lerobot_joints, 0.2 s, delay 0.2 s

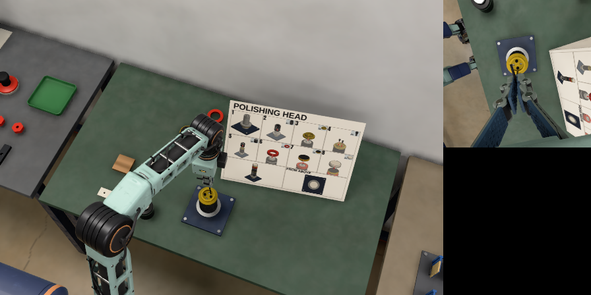R joints -18 16 -41 96 11 73 68, 464 -125 243, -1 0 -100, 100 -5 -1, 3. Torso joints 304. Base. Camera -153 -289 1614, 47 10 -88, 20 -98 0
{"j1.pos": -18.3, "j2.pos": 15.8, "j3.pos": -41.4, "j4.pos": 96.2, "j5.pos": 10.6, "j6.pos": 72.6, "j7.pos": 67.8, "grip.pos": 2, "t1.pos": 304.2, "forward.pos": 0.0, "left.pos": 0.0, "turn_left.pos": 0.0}

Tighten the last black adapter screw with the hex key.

{"j1.pos": -13.9, "j2.pos": 14.2, "j3.pos": -35.7, "j4.pos": 96.8, "j5.pos": 8.5, "j6.pos": 72.1, "j7.pos": 36.1, "grip.pos": 0, "t1.pos": 304.3, "forward.pos": 0.0, "left.pos": 0.0, "turn_left.pos": 0.0}
